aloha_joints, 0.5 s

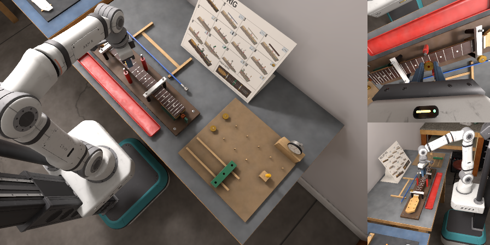R joints -22 1 111 1 68 -143, 430 152 141, 0 1 -100, 26 97 1, 24. Torso joints 355. Camera 251 -362 891, 20 23 -95, 72 -70 -2
[-0.386, 0.010, 1.939, 0.010, 1.190, -2.498, 0.22, 0.355]

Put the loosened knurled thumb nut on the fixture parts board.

[-0.007, 0.017, 2.002, -0.001, 1.120, -2.166, 0.00, 0.355]
